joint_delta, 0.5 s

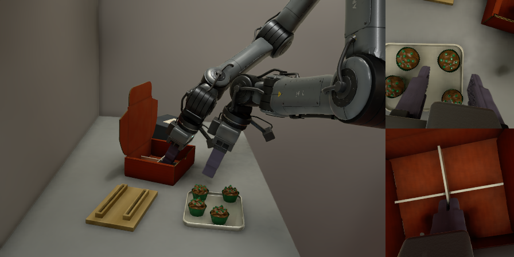R joints 31 11 -80 70 -16 -60 94, 447 10 30, 42 0 -91, -1 -100 0, 2. L joints -12 32 -53 115 31 -70 34, 284 140 96, 34 3 -94, 9 -100 0, 54. Torso joints 624. Base. Camera 71 1015 475, 28 -91 -30, -95 -31 6

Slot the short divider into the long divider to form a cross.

R498491501472498518496498 L500502499503502498500500 T499 B500500500
